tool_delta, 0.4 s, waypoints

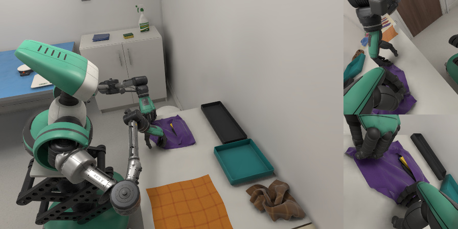R -127 783 746, -5 99 -16, 83 13 54, 32, tips 15 23 124, 21 70 125, 4 70 125, -13 71 122, -28 73 109. L -179 768 903, 1 100 -1, -31 1 95, 0, tips 15 -52 119, 21 -55 125, 4 -51 123, -13 -51 122, -27 -53 110. Base. Camera 802, -3 63 78, 100 5 0

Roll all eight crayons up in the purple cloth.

R495493503500500500499t500500500i500500500m500500500r500500500l500500500 L499509503t503488494i499513495m500503498r500500500l500500500 B500500500
